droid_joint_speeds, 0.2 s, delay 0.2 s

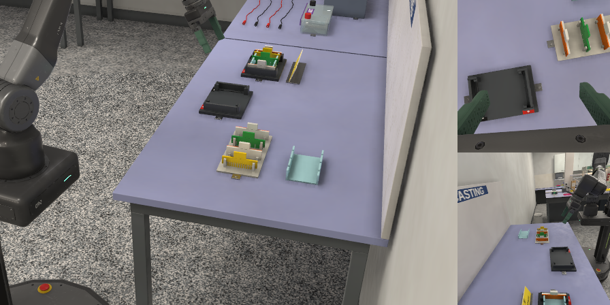R joints -75 46 62 -30 66 -96, 379 583 256, 48 1 -88, 3 -100 0, 110. Torso joints 515. Base. Camera 1020 -1082 945, -28 81 -52, 94 35 4

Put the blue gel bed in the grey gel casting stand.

[0.00, 0.00, 0.00, 0.00, 0.00, 0.00, 0.00, 0.000, -0.077, 0.190, -0.38]
